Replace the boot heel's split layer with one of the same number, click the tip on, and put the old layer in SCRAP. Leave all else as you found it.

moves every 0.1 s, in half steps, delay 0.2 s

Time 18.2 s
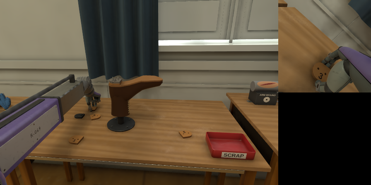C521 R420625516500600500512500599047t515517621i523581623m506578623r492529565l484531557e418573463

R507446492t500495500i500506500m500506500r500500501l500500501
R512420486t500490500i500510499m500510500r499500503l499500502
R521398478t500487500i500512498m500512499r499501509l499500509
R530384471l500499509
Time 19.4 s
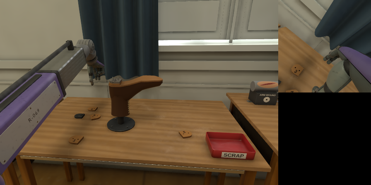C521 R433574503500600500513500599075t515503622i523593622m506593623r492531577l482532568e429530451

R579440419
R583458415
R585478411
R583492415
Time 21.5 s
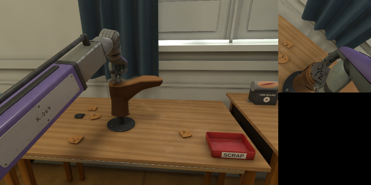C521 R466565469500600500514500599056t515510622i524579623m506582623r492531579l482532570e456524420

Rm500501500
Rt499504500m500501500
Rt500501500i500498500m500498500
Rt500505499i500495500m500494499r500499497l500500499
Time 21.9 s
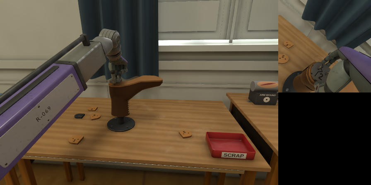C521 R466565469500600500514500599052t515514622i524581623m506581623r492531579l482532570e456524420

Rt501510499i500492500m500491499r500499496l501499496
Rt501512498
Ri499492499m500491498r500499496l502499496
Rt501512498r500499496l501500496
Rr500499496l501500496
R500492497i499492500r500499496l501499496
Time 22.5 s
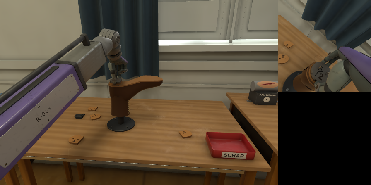C521 R466565469500600500514500599049t515515622i524579623m506579623r492530574l483531565e456524420

R500480497r500499496l501500496
R500466497r500499496
R500452497r500499496l500500498
R486446496r500499496l500500498
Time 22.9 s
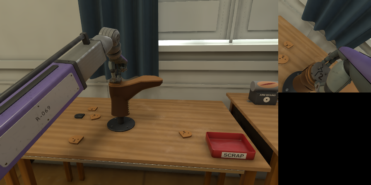C521 R466563469500600500514500599049t515515622i524579623m506579623r492529570l484530560e456522420

R461446496
R428462496
R395488497m500493499r500500497l500500499
R381522495
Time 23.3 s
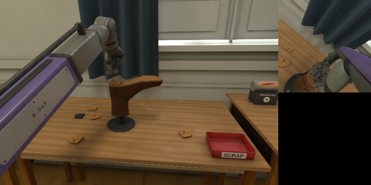C521 R461553469500600500514500599049t516515622i524579623m506579623r492528567l484531558e453514420

R385554494
R403580493501498502500
R419600495
R438614496500498500500
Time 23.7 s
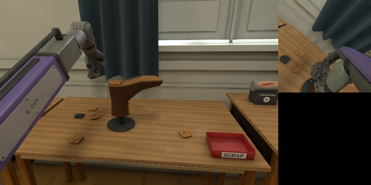C521 R437560468501600500514500599049t516515622i524579623m506579623r492528565l483531556e434517418

R449622497
R459626497
R463626496501498502500
R463626496
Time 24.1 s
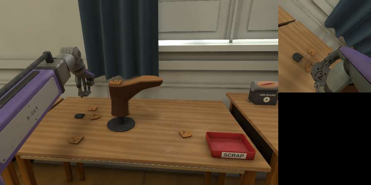C521 R425584468501600500513500599049t516515622i524579623m506579623r492528565l483531556e422537416

R465624497
R469616497
R480596498
R490572497
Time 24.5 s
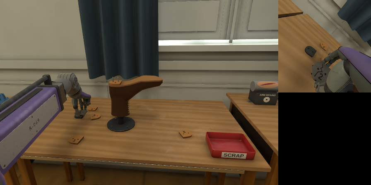C521 R417610467500600500512500599049t516515622i524579623m506579623r492528565l483531556e416559414

R496548498
R500528497
R502510499500498500500
hold
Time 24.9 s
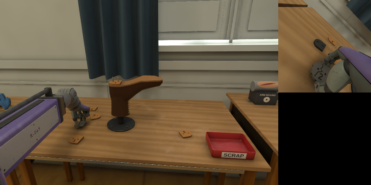C521 R415624467500600500513500599049t516515622i524579623m506579623r492528565l483531556e413572414

R502502499
hold
Rt499509499i500494500m500495499r500501499
Rt500503500i500498500m500498500r500500499
Rt500499500i500501500m500501500r500499500
Rr500499500
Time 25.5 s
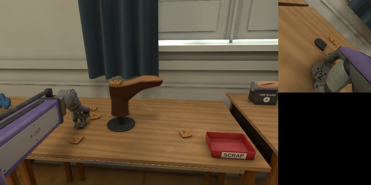C521 R415625467500600500512500599049t516515622i524579623m506579623r492528565l483531556e414573414

R502500499t500499500i500501500m500501500
R502490499t500498500m500501500
R503478500500502500500t500496500i500503500m500503500
R506466508500514500500t500492500i500506500m500508500r500500503l500500503
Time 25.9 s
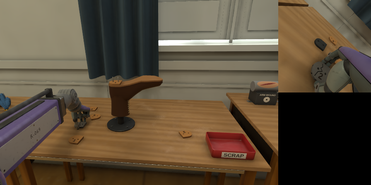C521 R415624467500600500512500599052t516514622i524581623m506581623r492527565l483531556e414573414

R513462520500528500500t499490500i500509499m500510500r499502506l499500508
R522476531500544500500i500508499m500509500r499502506l499500507
R528490539500554500500r499501505l499501509
R529498543500560500500m500502500r500501503
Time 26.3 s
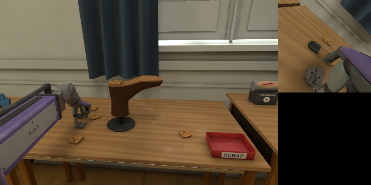C521 R417618470500600500525500597069t516505622i524588623m506589623r492528569l483530561e412569416

R529500543502562499500r500501503l500501505
R531500545502562499500r500501503l501501504
R531500545502560499500r500501503
R529500543499560498500
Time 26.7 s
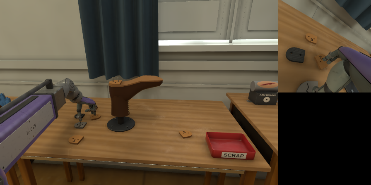C521 R423618479500600500563500578074t515503622i524592622m506592623r492530575l482531568e409568428

R527500540499556498500r500501501l500501502
R522500531500544500500
R516500520500530500500
R510498510500516500500
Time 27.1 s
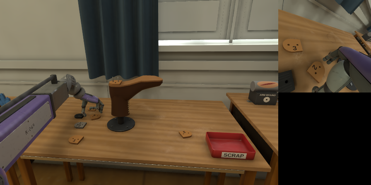C521 R428618488500600500588500547074t515503622i524592622m506592623r492531578l482532570e406568444

hold
hold
hold
R499516498t500503500i500492501m500497500
R500532500502502499500t500504500i500491501m500495500
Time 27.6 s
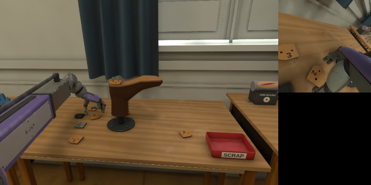C521 R430618490500600500593500538074t515503622i524592622m506592623r492531578l482532570e406568451

R502532499t500504500
R502520499500500500500t500504500i500496500m500495500
Ri500497500m500495500
Rt500503500m500495500
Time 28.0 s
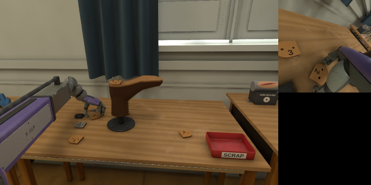C521 R430623490501600500593499537065t515506622i524584623m506588623r492531578l482532570e405572451

Rt500504500i500497500m500495500
Rt500505500m500495500
Rm500495500
Rt499505500i500497500m500495500
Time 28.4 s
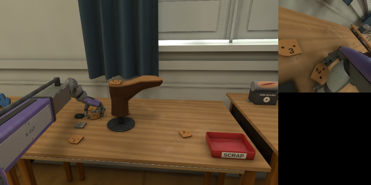C521 R430625490500600500593500537058t516509622i524581623m506583623r492531578l482532570e405573451

Rm500494500
Rt499500500m500499500
Rt500504499i499500499m500498499
Rt500510499i499497500m500495499r500499497l501500498
Rt501515498i499495500m500493498r500499496l502499496
Ri499494500m500492498r500499496
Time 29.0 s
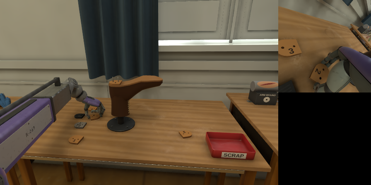C521 R430624490500600500593500537052t515512622i524579623m506579623r492531578l482532570e405573451

Ri499493499m500491498r500499496l502499496
Rt500514498r500499496l501499496
Rr500499496l501499496
R502494499r500499496l501499496
R502482499r500499496l501500496
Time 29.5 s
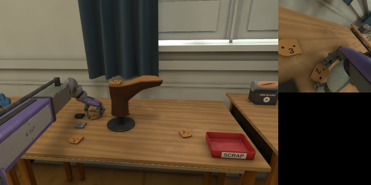C521 R430624490500600500593500537050t516513622i524578623m506578623r492530573l483531565e405573451

R502470499502492499500i500494500r500499496
R500462497502478499500r500499496
R500466497500462500500r500499496l500501498
R500480497500448500500
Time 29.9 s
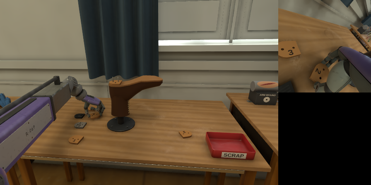C521 R430622490500600500592500539050t515513622i524578623m506578623r492529569l484530560e406571450

R500494497500440500500
R499498496500438500500r500501498l500500499
R500506497500444500500
R500522497501454502500
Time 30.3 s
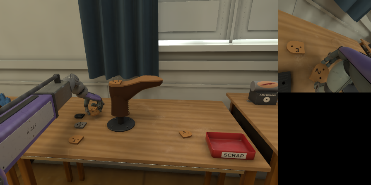C521 R429618490501600500574500567050t515513622i524578623m506578623r492528566l483531557e410567443

R500532497501468502500r499501498
R500532497
R500522497
R502510499
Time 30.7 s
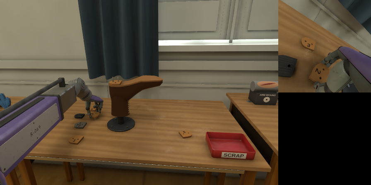C521 R429622489501600500548500588050t515513622i524578623m506578623r492529565l483531557e417571438

hold
hold
R502502499500500500500t500507499i499497500m500496499r500500499
Rt501500500i499500500m500499500r501500500
Rt500499500i500501500m500501500r499500500
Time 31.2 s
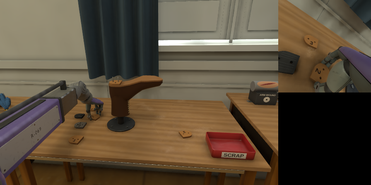C521 R429624489500600500547500588050t515513622i524578623m506578623r492529564l483531556e417573438

R502498499r499500500
R502488499t500498500i500501500m500501500r499500500
R500476497502502499500t500498500i500501500
R500466497502514499500t500495500i500505500m500505500l500500501
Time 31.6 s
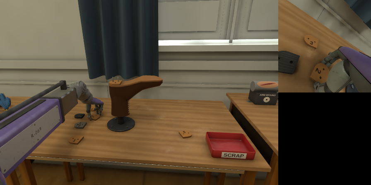C521 R429624489500600499547500589053t516512622i524580623m506580623r492529565l483531556e417573438

R500464497500530500500t500493500i500509500m500509500r500500503l500500502
R499474498500546500500t499493500i500510500m500510500r500499506l500500508
R499490498500556500500t499496500r500502509l500500509
R500498497500562500500l500501509
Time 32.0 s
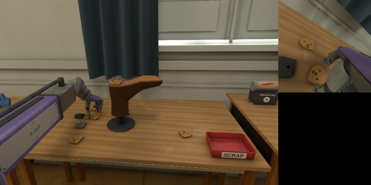C521 R429619489501600500555500583062t516507622i524585623m506585623r492529565l482531557e415568439

R500500497500564500500r500502505
R499500496500564500500r500501503l500502505
R499500496500562500500r500501503l500501502
R500500497499562498500l500501502
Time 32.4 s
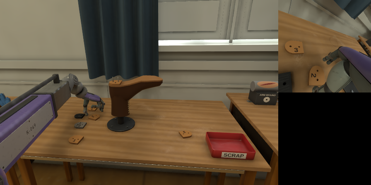C521 R429618489500600500585500553073t515503622i524591623m506591623r492531575l482531567e407567446

R500500497499564498500l500501502
R499500496500564500500
R500500497500562500500t500501500
R500500497498562501500
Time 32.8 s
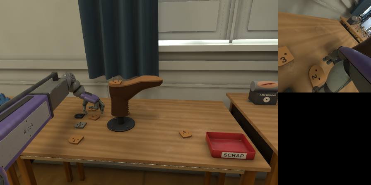C521 R429618488501600500599499511073t515503622i524591623m506591623r492532578l482532569e402568456

R500500497498558501500
R502500496498546501500
R500500497498534501500
R500500497500518500500
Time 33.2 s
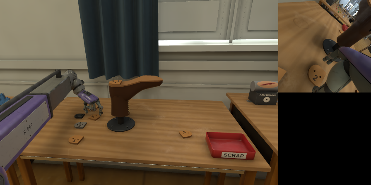C521 R428618488501600500595500468072t515504622i524591623m506591623r492532578l482533570e401568468

R502498499
hold
hold
hold
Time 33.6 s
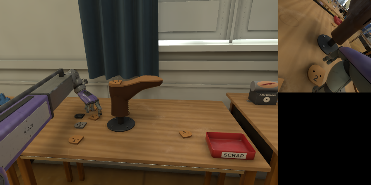C521 R428618488501600500589499454072t515504622i524591623m506591623r492532578l482533570e402568472

R502516499498498501500t500503500i500496501m500497500
R502532499t500504500i500495501m500495500
R502532499498498501500t500504500
R502520499t500503500m500495500
R502510499t500503500m500495500
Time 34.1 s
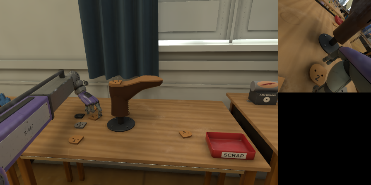C521 R429622488500600499589499455068t515506622i524588623m506589623r492532578l482533570e403571472

Rm500495500
Rt500503500i500504500m500495500
Rt500504500m500495500
Rt500505500m500495500
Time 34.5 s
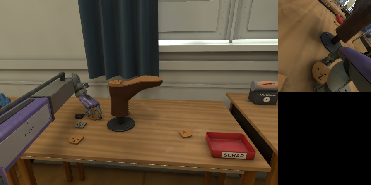C521 R429624488500600499589500455061t515508622i524586623m506583623r492532578l482533570e403573472

Rm500494500
Rt500506500m500494500
Rm500494500
R500500497t501504500i499499500m500498499
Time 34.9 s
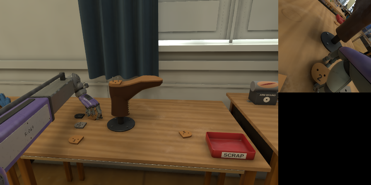C521 R428624488500600499589500455059t515509622i524590623m506577623r492532578l482533570e403573472

Rt501509499i499497500m500496498r500499498l501499499
Rt501514498i499495501m500494498r500499496l501499496
Rt500514498i500495501m500493498l502499496
Rt500514498i500495500m500491498r500499496l502499496
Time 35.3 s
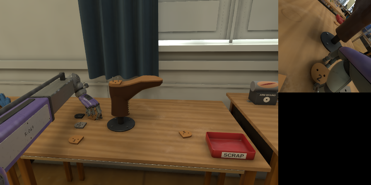C521 R428624488500600499589500455057t515510622i523589623m506576623r492532578l482533570e403573472

Rt500512499m500490498r500499496l502500496
Ri500498500r500499496l501499496
R503492498r500499496l501499496
R502482499t499511498r500499496l500499496
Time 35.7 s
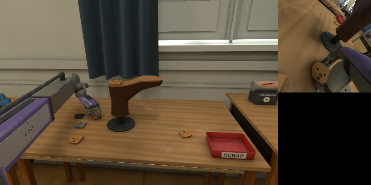C521 R428624488500600499589500455051t516513622i523582623m506577623r492530574l483531565e403573472

R502460499500494500500
R502434499500484500500m500489497r500499496l500500498
R502410499500468500500m500488497r500499496l500501498
R500394497501450502500
